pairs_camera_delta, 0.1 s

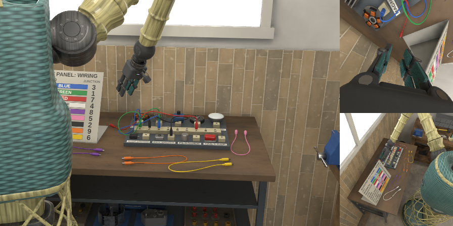R -192 -103 1940, -40 65 65, -77 14 -62, 32. Base. Camera 775, 2 -94 -35

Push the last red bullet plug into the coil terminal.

position x=-15 y=+11 z=+5 rotation rx=+2.2 ry=-1.3 rz=+0.8 | base forward=+0 left=+0 turn_left=+0.0
